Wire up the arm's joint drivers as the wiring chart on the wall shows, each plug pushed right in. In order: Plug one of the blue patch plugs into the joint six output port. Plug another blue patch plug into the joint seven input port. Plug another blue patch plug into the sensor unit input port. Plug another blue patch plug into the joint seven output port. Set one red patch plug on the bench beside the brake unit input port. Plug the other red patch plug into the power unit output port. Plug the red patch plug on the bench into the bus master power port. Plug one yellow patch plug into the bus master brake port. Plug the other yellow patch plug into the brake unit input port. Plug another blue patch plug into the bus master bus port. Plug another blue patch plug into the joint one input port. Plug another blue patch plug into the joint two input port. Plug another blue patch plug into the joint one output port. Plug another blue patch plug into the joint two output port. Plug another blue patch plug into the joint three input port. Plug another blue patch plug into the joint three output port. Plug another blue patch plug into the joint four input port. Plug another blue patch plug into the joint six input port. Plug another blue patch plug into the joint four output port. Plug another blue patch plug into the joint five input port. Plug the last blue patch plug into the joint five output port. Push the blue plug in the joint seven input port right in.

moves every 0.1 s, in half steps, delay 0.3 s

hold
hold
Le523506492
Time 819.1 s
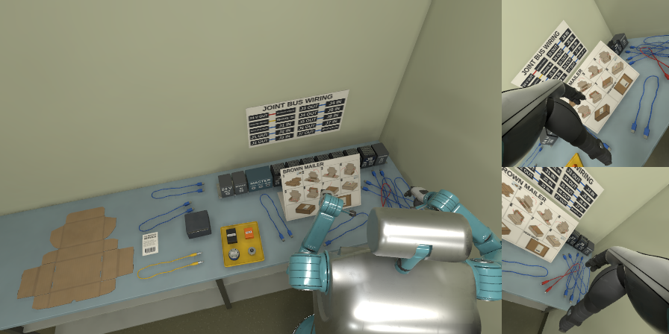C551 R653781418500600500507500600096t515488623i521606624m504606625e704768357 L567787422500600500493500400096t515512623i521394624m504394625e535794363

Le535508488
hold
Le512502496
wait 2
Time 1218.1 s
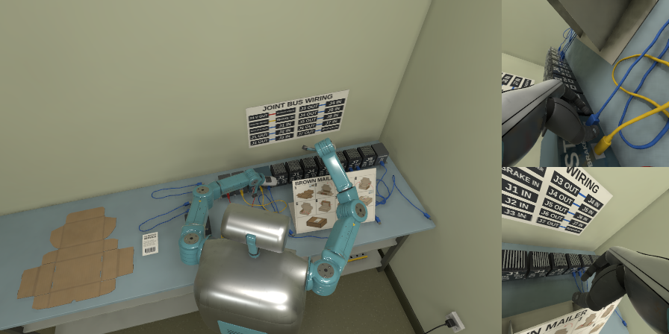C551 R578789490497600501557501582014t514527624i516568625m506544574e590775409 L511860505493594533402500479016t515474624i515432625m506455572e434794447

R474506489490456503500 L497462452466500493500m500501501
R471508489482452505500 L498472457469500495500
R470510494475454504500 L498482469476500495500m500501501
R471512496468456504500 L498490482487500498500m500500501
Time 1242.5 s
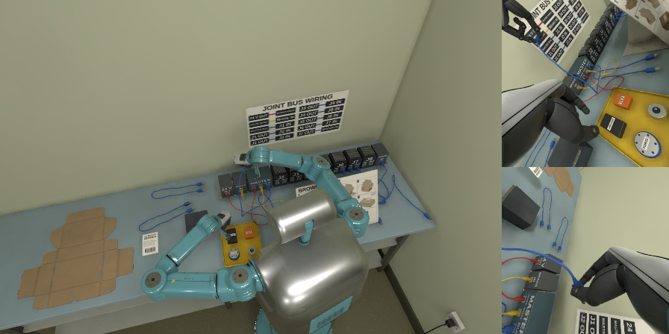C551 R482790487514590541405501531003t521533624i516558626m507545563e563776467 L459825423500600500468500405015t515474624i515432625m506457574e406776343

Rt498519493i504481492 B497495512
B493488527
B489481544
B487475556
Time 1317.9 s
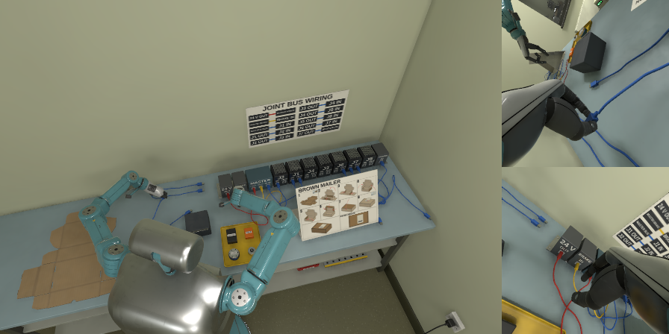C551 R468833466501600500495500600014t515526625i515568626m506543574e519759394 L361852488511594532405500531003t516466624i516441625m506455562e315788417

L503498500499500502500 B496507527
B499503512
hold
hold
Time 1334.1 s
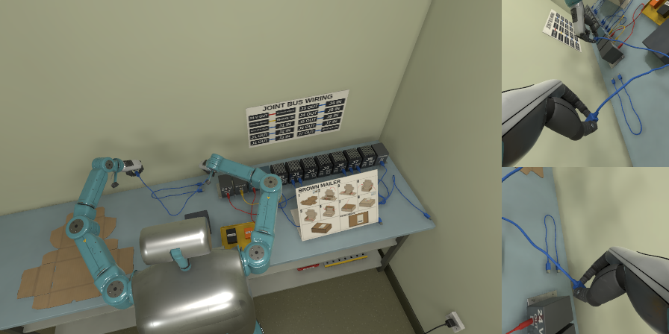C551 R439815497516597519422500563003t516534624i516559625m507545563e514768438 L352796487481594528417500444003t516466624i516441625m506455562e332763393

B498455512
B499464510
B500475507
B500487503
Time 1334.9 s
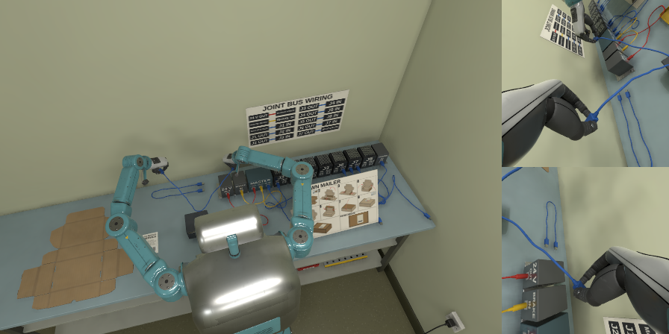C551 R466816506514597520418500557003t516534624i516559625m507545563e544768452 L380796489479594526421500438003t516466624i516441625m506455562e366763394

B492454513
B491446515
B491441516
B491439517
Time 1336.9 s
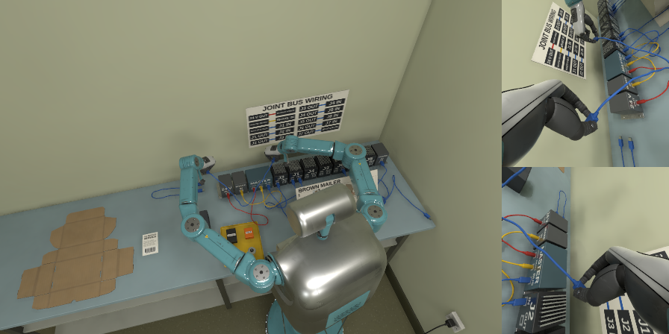C551 R520815517511597522410500543003t516534624i516559625m507545563e607768477 L438796486475594523432500426003t516466624i516441625m506455562e440763391

B483442517
B484446516
B486453514
B489461512
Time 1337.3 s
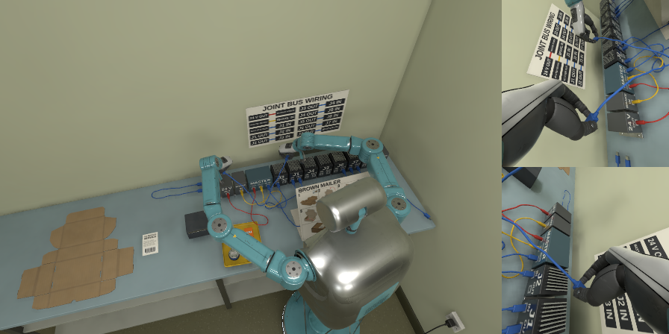C551 R539816520510597523408500538003t516534624i516559625m507545563e627768484 L458796485474594521436500423003t516466624i516441625m506455562e465763390

B492471509
B495483506
B498494502
hold
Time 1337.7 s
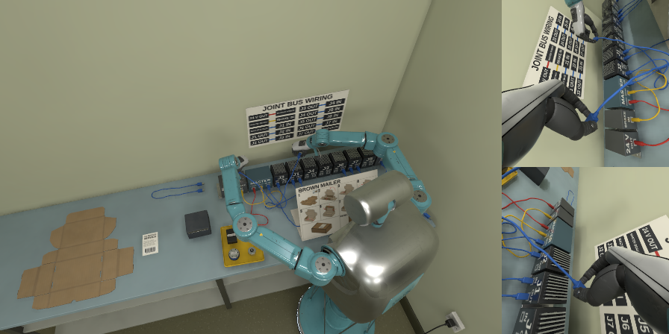C551 R554815523508597523406500534003t516534624i516559625m507545563e644768492 L475796485473594520440500420003t516466624i516441625m506455562e486763390

hold
hold
hold
hold
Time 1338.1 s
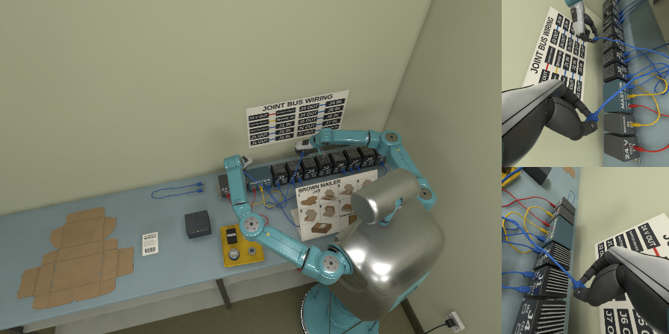C551 R557815524508597523406500533003t516534624i516559625m507545563e647768493 L478796484473594520441500419003t516466624i516441625m506455562e491763390

hold
hold
hold
Rt502518494
hold
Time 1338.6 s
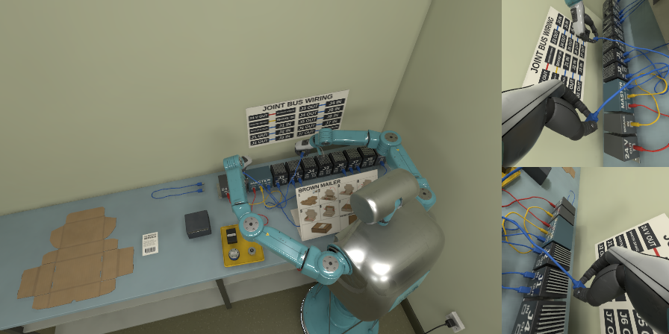C551 R557815524508597523406500533003t516534624i516559625m507545563e647768493 L478796484473594520441500419003t516466624i516441625m506455562e491763390

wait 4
R511508498 L509506509500494500500
R522520496503498500500 L518514520502488501500
R542538496503492500500 L535524537500480503500
R559552493500486500500 L552528551500470503500
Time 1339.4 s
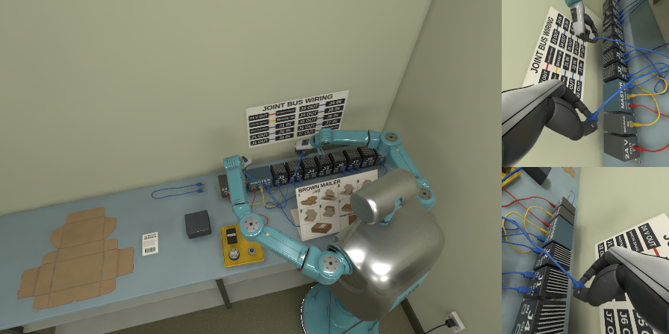C551 R557816524508597523406500533003t516534624i516559625m507545563e647768493 L478796485473594520441500419003t516466624i516441625m506455562e491763390

R571566489497480500500 L567530562502464504500
R575574487494476501500 L571530562504462505500
R566576486493472500500 L562524554504466505500e541488549
R553574484494470501500 L548518543503474502500e540486543
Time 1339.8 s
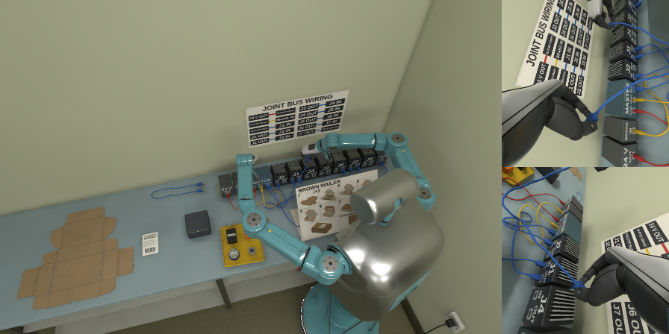C551 R567825523507597525403500526003t516534624i516559625m507545563e656771494 L486801493468594514457499410003t516466624i516441625m506455562e493764394

R538572481497468500500 L529512528502482501500t502483494i503516494e530498531
R528570478498466499500 L518508515502488501500e518502520
R519564479498468499500 L512506511500492500500
R515554482500474500500e506518495 L509502509500496500500
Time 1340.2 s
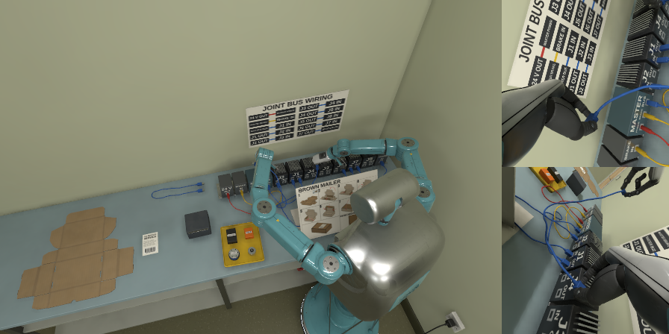C551 R580841519501597522400500505003t516534624i516559625m507545563e670779492 L498806504463593508478500403003t516466624i516441625m506455562e502762404

R511538488500482500500 L507502505
R507524493500488500500 L505502503502498501500
R503512495500492500500
hold
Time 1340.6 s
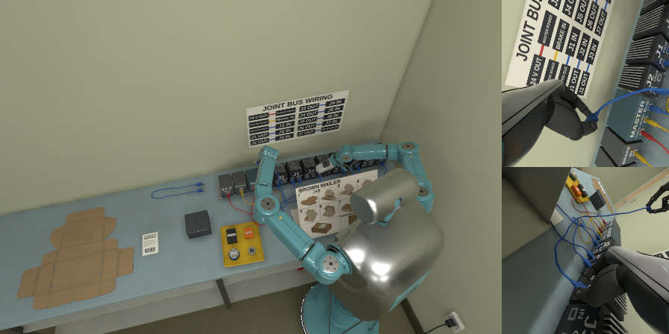C551 R584853515497598522401500484003t516534624i516559625m507545563e674784491 L501807506462592507483500401003t516466624i517441625m506455562e505762408

hold
hold
hold
hold
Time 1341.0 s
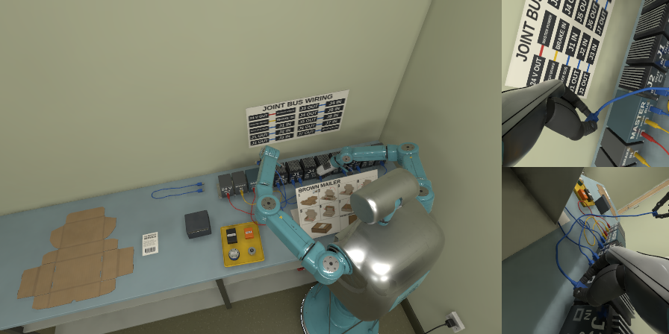C551 R584856514496598522402500479003t516534624i516559625m507545563e674785490 L501807507462592507484501401003t516466624i517441625m506455562e506762408

L498500499
hold
hold
hold
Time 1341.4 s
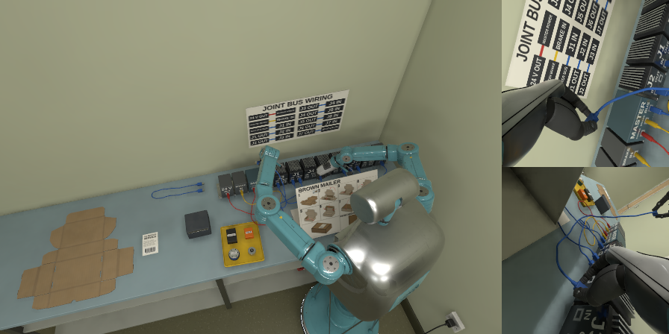C551 R584856514496598522402500479003t516534624i516559625m507545563e674785490 L501807507462592507484501401003t516466624i517441625m506455562e506762408

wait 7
Lt503483494
R502502501497500500500
R506506502494500501500
R513514506488500499500
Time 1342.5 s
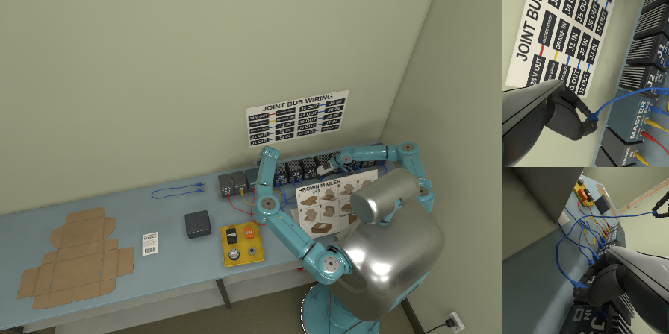C551 R584856514496598521402500479003t516534624i516559625m507545563e674785491 L501807506462592507484501401003t516466624i517441625m506455562e506762408

R520522509481500499500
R521524512478500499500
R521522512481500499500
R515516510487500501500
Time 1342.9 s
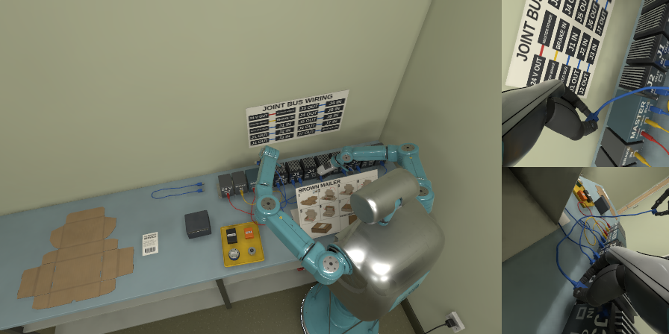C551 R586857515496598517402499479003t516534624i516559625m507545563e674787490 L501807506462592507484501401003t517466624i517441625m506455562e506762408

R509508509492500501500
R504504505
hold
hold
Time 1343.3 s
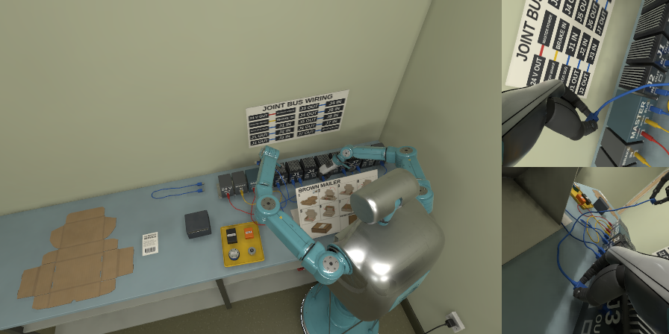C551 R590862517496600504402496479003t516534624i516559625m507545563e673791489 L501807506462592507484501401003t517466624i517441625m506455562e506762408

hold
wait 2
R498500503
R498500506498500499500
R499500509
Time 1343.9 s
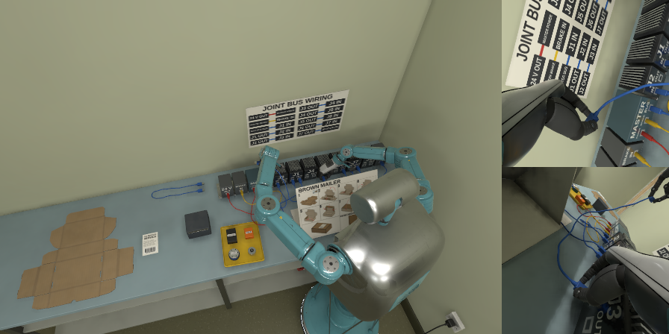C551 R590862517495600502402496479003t516534624i516559625m507545563e672791489 L501807506462592507484501401003t517466624i517441625m506455562e506762408

R499498509t500518494
R499498509
R500496510
R500496510503500500500
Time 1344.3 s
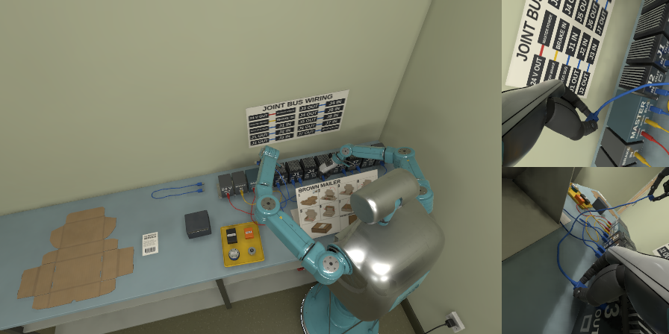C551 R590862519496600501402496479003t516534624i516559625m507545563e671792489 L501807506462592507484501401003t517466624i517441625m506455562e506762408

R500498510
hold
hold
hold
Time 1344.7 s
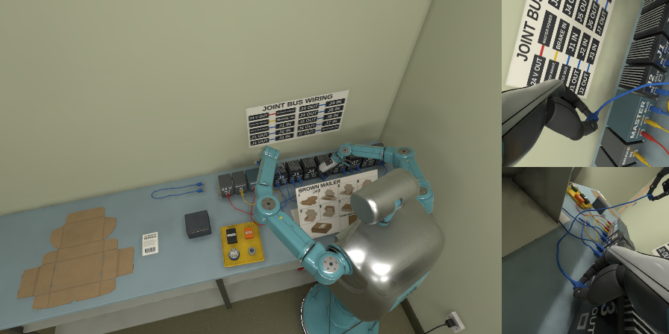C551 R590861520496600502402497479003t516534624i516559625m507545563e670792490 L501807506462592507484501401003t517466624i517441625m506455562e506762408

hold
hold
hold
hold
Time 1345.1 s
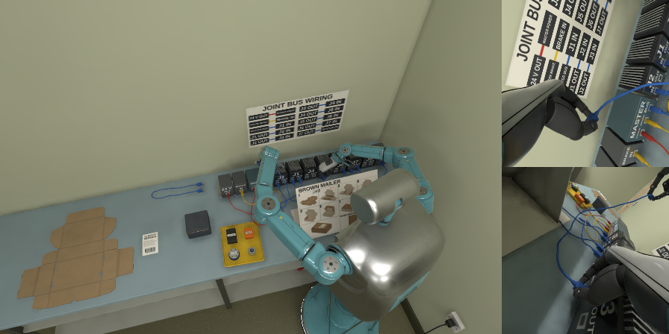C551 R590861520496600502402497479003t516534624i516559625m507545563e670792490 L501807506462592507484501401003t517466624i517441625m506455562e506762408

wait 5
Rt500522492i504477490
R501498508t503534483i507466481m500500501
R502498511t504539479i508461476
R501498513t504540478i508460475
R501498513
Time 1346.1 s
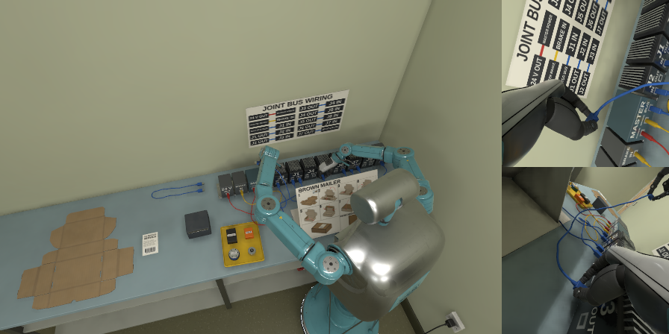C551 R590861520496600502402497479003t516534624i516559625m507545563e670792490 L501807506462592507484501401003t517466624i517441625m506455562e506762408

R502498518502502501500m500500499
R502498521
R503500524
R503500524504502501500 Lt504483494
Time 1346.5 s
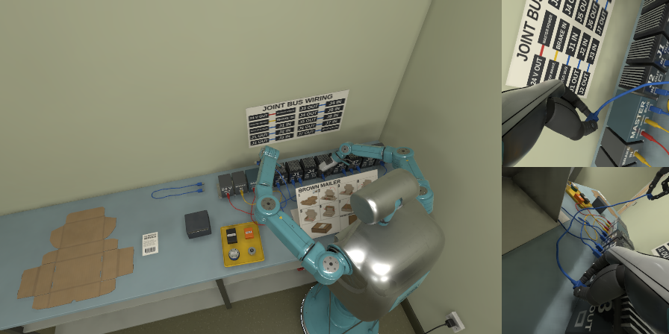C551 R590861521496600501402497479001t516535624i516559625m507545564e670792490 L501807506462592507484501401003t517466624i517441625m506455562e506762408

R503500527
hold
R505500518
R503500510 L499502504497500500500
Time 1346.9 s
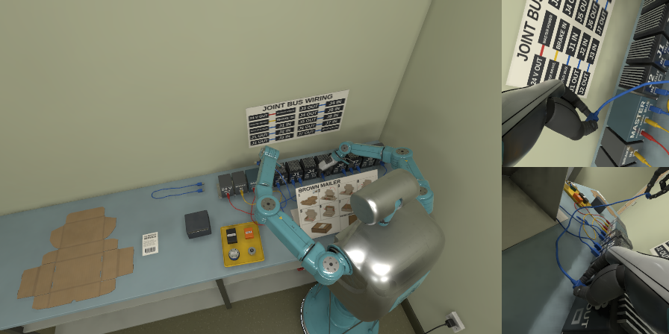C551 R590861522496600502402496479001t517536624i517559625m507545563e668792490 L501807506462592507484501401003t517466624i517441625m506455562e506762408

R500500500500502500500
R500500500 L502500504500500500500
Lt501483494
Rt505539478i508460476
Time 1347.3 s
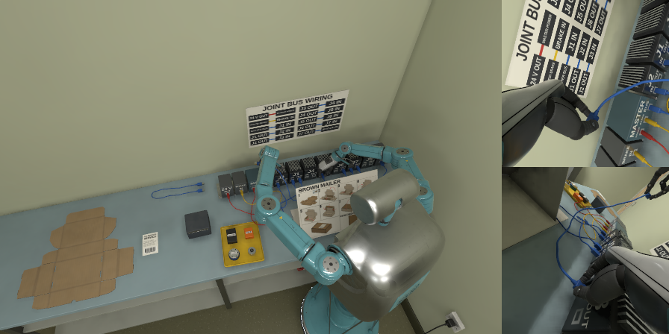C551 R590861522496600502402496479001t517536624i516559625m507545563e669792490 L501807506462592506484500401003t519466624i517441625m506455562e506762408

R500500503500500500500
hold
hold
hold
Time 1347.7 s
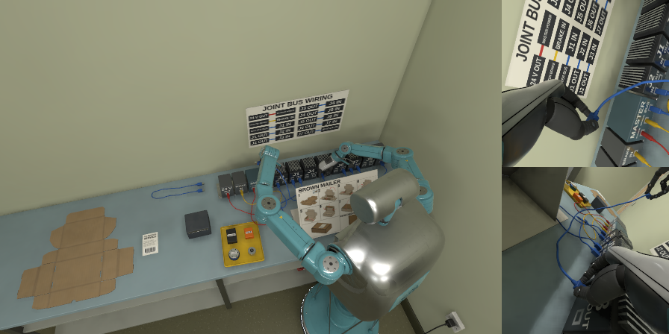C551 R590861522496600502402496479001t516536624i516559625m507545563e669792490 L501807506462592506484500401003t518466624i517441625m506455562e506762409

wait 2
Rt504531486i506468484
Rt501511496i502488496 Lt500483494
Rt500499500i500501500
Rt500499500i500501500
Rt500499500i500502500
Rt500498500i500502500
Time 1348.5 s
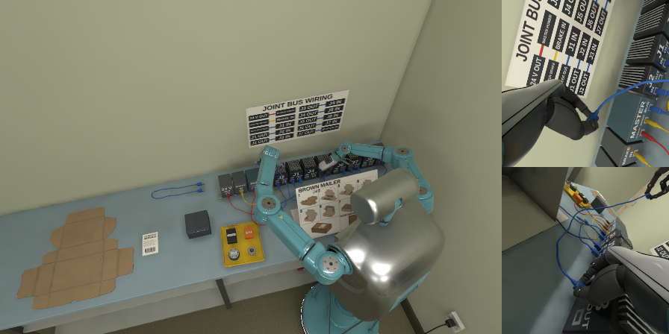C551 R590861522496600501402496479002t516535624i516560626m507545563e669792490 L501807506462592506484500401003t518466624i517441625m506455562e506762408

Rt499494499i499505499m500500502
Rt499492500i499507499m500500503
Rt499494500i499504499m500499509
hold
Rt499500500i500499500m500498509
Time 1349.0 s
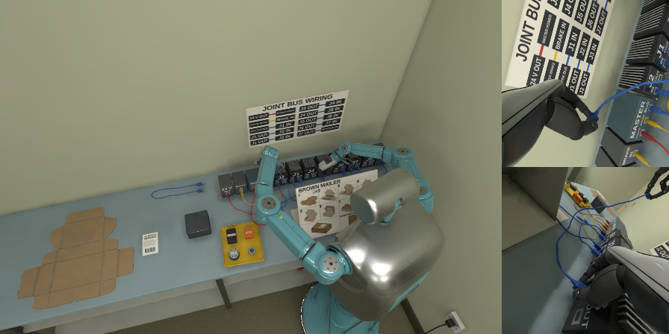C551 R590861522496600502402496479008t516531624i516564626m507545563e669792490 L501807506462592506484500401003t517466624i517441625m506455562e506762408

R497494500m499501510
R497486498
R498476496m499503506e507480505
R502466494m500501502
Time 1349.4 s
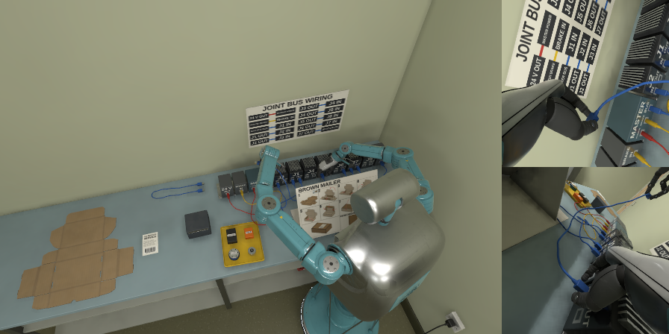C551 R590861522496600502402496479014t515526624i515568625m507542571e669792490 L501807506462592506484500401003t517466624i517441625m506455562e506762408

R502454494498498499500m500500499 L498504499
R499444494498494499500 L495508497498502499500
R496430499500486500500m500499498 L492520494500506497500
R493420503500480500500m500499498 L487528494501508496500
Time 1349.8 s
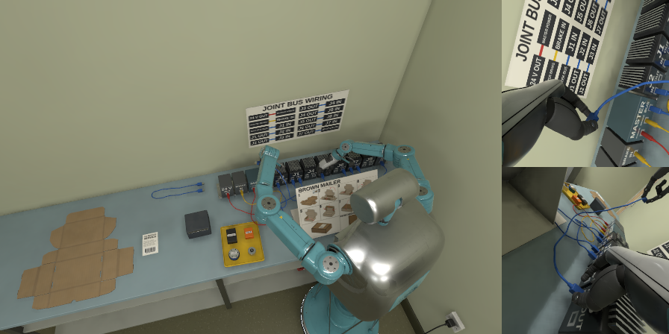C551 R590856522496600502402496479014t515526624i515567625m506544579e671789490 L501807506462592506484500401003t517466624i517441625m506455562e506762408

R493420507500476500500m500499498 L486536492501510496500
R490426507500474500500m500500498e468466511 L484538491498510496500
R491442509498478499500m500500498 L489530492498508496500
R494462508498486499500 L492520494500504497500
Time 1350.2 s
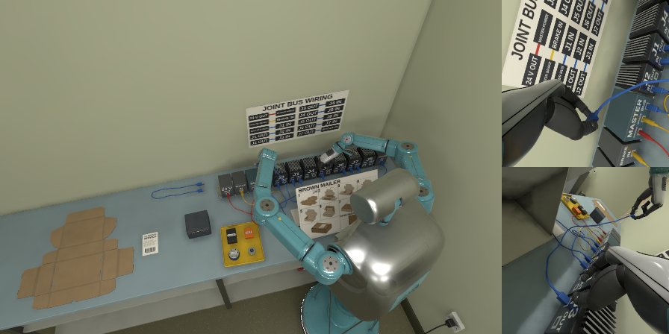C551 R589842521496600502405496470014t515526624i515567625m506543577e671783492 L500811506464593508480500402003t517466624i517441625m506455562e504764407

R498482503500494500500m500500499 L497510498
hold
hold
hold
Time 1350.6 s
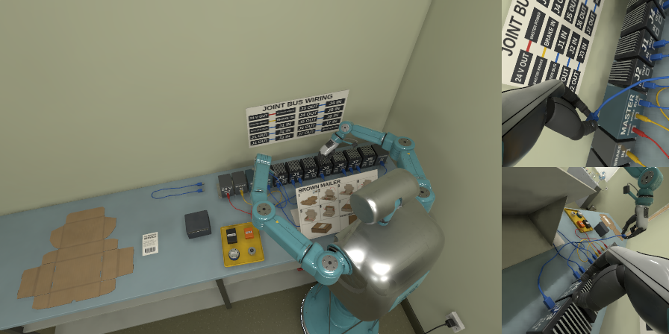C551 R587829523496600500410496456014t515526624i515567625m506543575e665778493 L497817504467594509475500403003t517466624i517441625m506455562e502769405

hold
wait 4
B500503492
B501508478
Lt500484494 B501513463
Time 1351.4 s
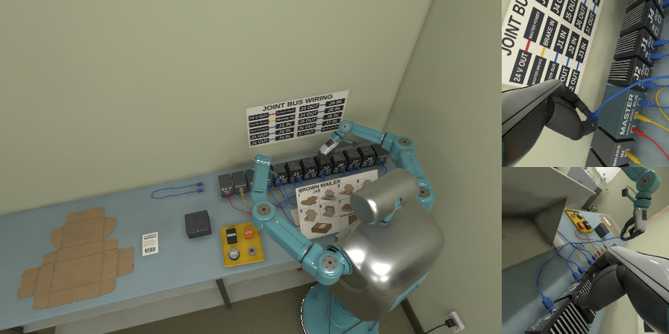C551 R587828523495600501411496455014t515526624i515567625m506543575e665778493 L497818504467594509475500403003t517466624i517441625m506455562e502769405

B501516450
B502519440
B503522435
B503522434
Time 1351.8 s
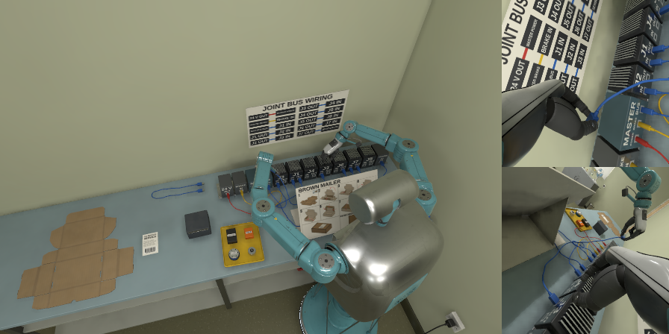C551 R594828523496600501408496461014t515526624i515567625m506543575e670778488 L503818510467594511469500405003t517466624i517441625m506455562e501769411

B502521437
B501518444
B501514455
B501510469
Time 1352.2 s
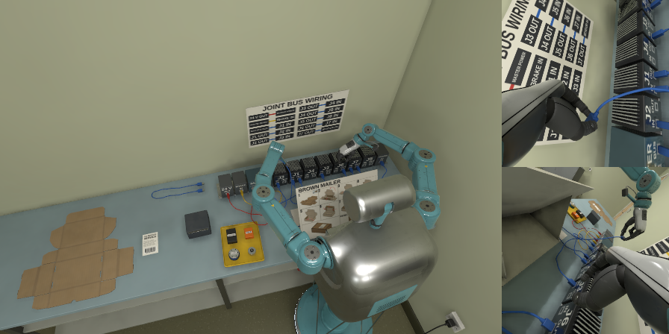C551 R615828520496600502402496480014t515526624i515567625m506543575e682778471 L523818525470594517451500413003t516466624i517441625m506455562e502769428

B501505485
hold
hold
L500500500500502500500
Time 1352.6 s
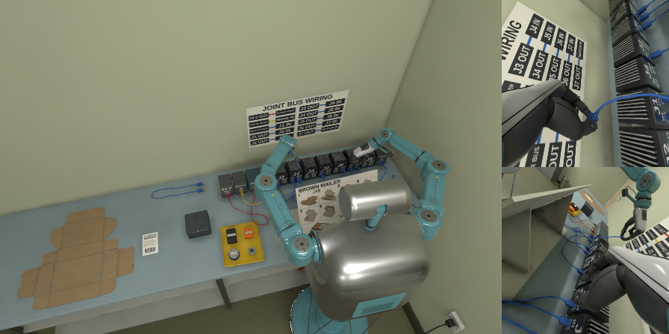C551 R630828515496600503400496494014t515526624i515567625m506543575e690778457 L539818533472594521439500421003t516466624i517441625m506455562e505769441

hold
hold
hold
hold
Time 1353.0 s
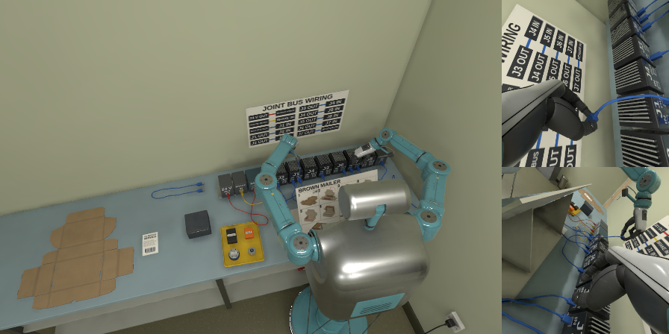C551 R630828515496600502400496495014t515526624i515567625m506543575e690778457 L540818534473594521438500422003t516466624i517441625m506455562e505769441

hold
L500506490500504500500
L501512478500510500500
L500524466498518499500
L500534458498524499500
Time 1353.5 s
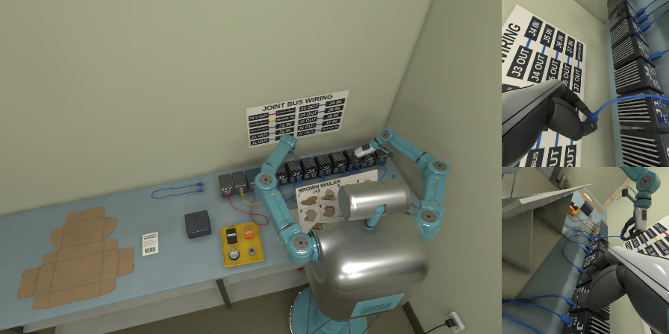C551 R630828515496600502400496495014t515526624i515567625m506543575e690778457 L540818533473594522437500422003t516466624i517441625m506455562e505769441

L501548454498528499500
L502558452500530497500
L501566454498530499500
L503566458498530499500
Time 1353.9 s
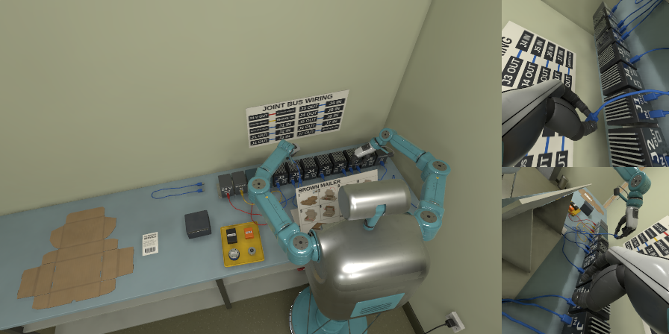C551 R630828515496600502400496495014t515526624i515567625m506543575e690778457 L540824526476594525427500432003t516466624i517441625m506455562e498772438

L503568461500530500500e481534482
L502568462500530500500t503484494
L502568462498530499500
L501566464498528499500
